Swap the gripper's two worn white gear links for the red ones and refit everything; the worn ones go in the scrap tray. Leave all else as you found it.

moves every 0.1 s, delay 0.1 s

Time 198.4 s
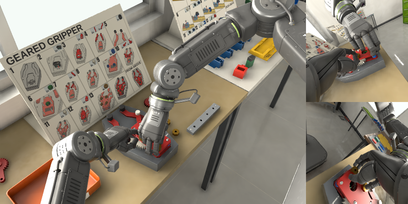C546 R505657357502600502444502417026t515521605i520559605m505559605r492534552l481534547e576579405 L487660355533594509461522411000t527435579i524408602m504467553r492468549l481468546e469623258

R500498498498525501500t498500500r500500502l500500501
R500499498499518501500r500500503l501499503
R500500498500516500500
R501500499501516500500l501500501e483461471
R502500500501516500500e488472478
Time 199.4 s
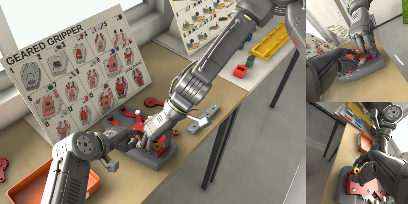C546 R506658355504600500403503477026t512520605i520559605m505559605r492534556l482533550e576574403 L487660355532594509460522411000t527435579i524408602m504467553r492468549l481468546e469623258

R497496503501564503500e478528500
R498497501501545503500e477511493
R499498500501524502500
hold
hold
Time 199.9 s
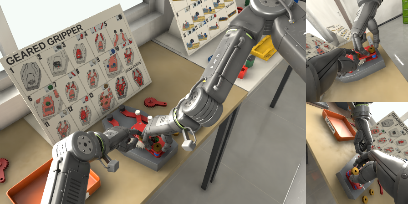C546 R505657356500600500406500534026t512520605i520559605m505559605r492534556l482533550e570581403 L487660355533594509460522411000t527435579i524407602m504467553r492468549l481468546e469623258

hold
R501501499t500501500i500498500m500499500 Li498508502
Rt500505500i500494500m500495500
R502501500500499499500i500495500
R501501500500497499500t500503499i500498499m500499499
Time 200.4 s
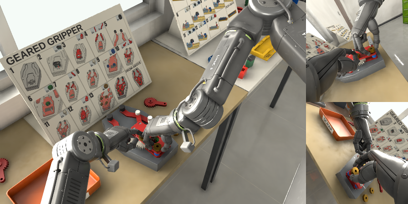C546 R505657356500600500406500534019t513523605i520554606m505555605r492534556l482533550e570581403 L487660355533594509461522411000t527435579i524408602m504467553r492468549l481468546e469623258

R501500500500493500500t501507498i499497499m500498499r500500498l500500499
R501500500500487500500t501511497i499495498m500496498l500500498
R501500500500471500500t501511497r500500497 Li497508503
R501500500500455500500i499494498m500495498l500500498
R501500500499446500500r500500498l500500498e523492507
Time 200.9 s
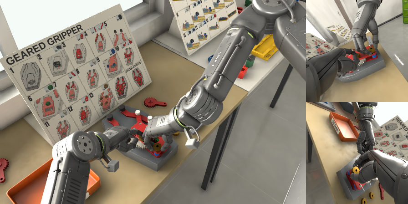C546 R505657356502600501400502508016t513525604i520554605m505554604r492534553l482533547e574580405 L487660355533594509461522411000t527435579i524408602m504467553r492468549l481468546e469623258

R501499500499446500500m500496499r500500498
R500499500499449501500r500500498l501501498e504481495
R498498500499454502500e502502501
R497498501499457502500r500500498l500500498e506530511
R498498501499458501500
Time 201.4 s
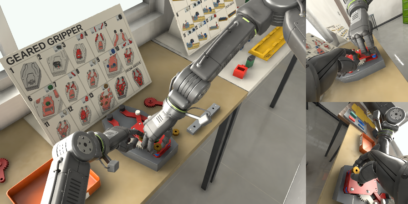C546 R505657356502600501418502442016t513525604i520554605m505554605r492534550l483534545e578578406 L487660355533594509460522411000t527435579i524408602m504467553r492468549l481468546e469623258

R500498500499451501500i499495499r500500498l500500498
R500498500498443500500
R500497499498436500500e473541495
R500497499498433500500t499510497r499501499l500501500e461525486
R500496498498440500500 Li498507502
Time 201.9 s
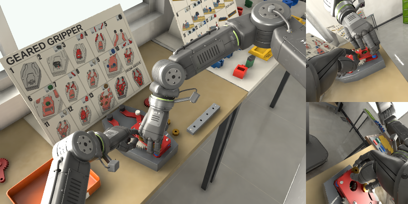C546 R505657357500600501491501400016t513525604i520554605m505554605r492535548l482534543e573595407 L487660355532594509461522411000t527435579i524408602m504467553r492468549l481468546e469623258

R500497498498449500500e462506481
R501496498499459499500e469496482
R501497499500465499500e471487481
R501497500501476500500 Li497508502
hold
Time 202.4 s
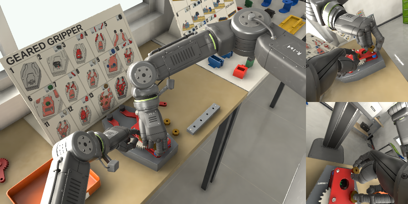C546 R505656356501600500539500408016t512526604i519554605m505555605r491535548l482535543e561594400 L486660355533594509461522411000t527435579i524408602m504467553r492468549l481468546e469623258

R501499500500495500500
Rt501509498m500495498r500501499
R501500500
hold
R500496500501501500500e500495499
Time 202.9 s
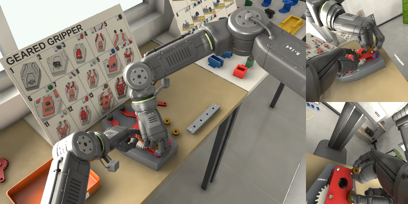C546 R505656356501600500543499410016t512525604i519554605m505554605r491536547l482535543e560594399 L487660355532594509460522411000t527435579i524408602m504467553r492468549l481468546e469623258

R500490500501504500500e501488499
R502485502501511500500
R505485508500523500500
R508489515500533500500
R511493521500540500500e543490521 Li497509503
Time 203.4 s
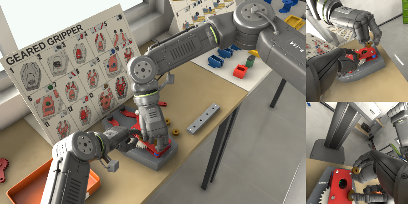C546 R506651358501600501524501403016t512525604i519554605m505554605r491536547l482535543e565589402 L487660355533594509460522411000t527435579i524407601m504467553r492468549l481468546e469623258

R513495524500542500500e547490520
R513496525500543500500e547489517
R513496526500543501500e547489514
R513497526499542501500e547489511
R513497525499542501500
